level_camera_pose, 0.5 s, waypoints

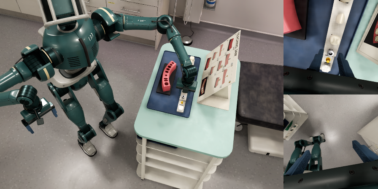R -425 1010 570, 0 100 0, -72 0 -69, 110. L 266 1240 893, -1 100 0, 96 1 -27, 37. Base. Camera 2122, 1 81 58, 100 -1 0
R394752393500600500428500431110 L566810473499600500596501473037 B500500500

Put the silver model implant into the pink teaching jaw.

L566813473500600500596500473000
